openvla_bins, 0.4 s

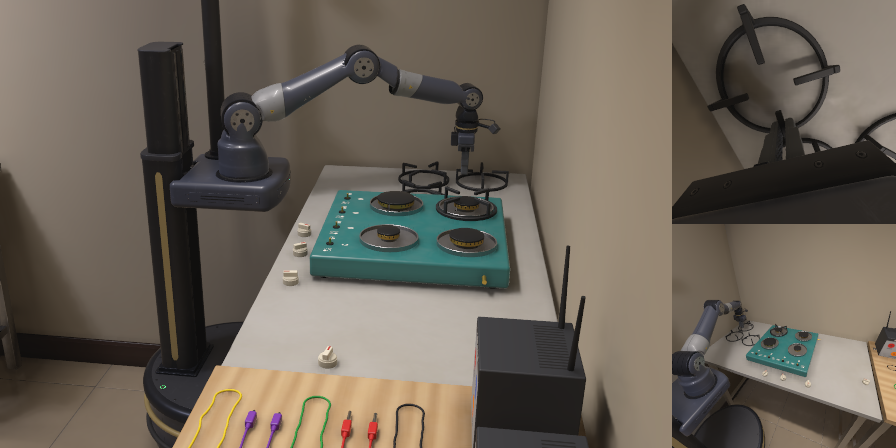R 388 -165 2397, 1 92 38, -14 38 -91, 8. Base. Camera 1650, 0 -92 -38

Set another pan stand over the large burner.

127 120 124 128 130 129 0 128 128 128
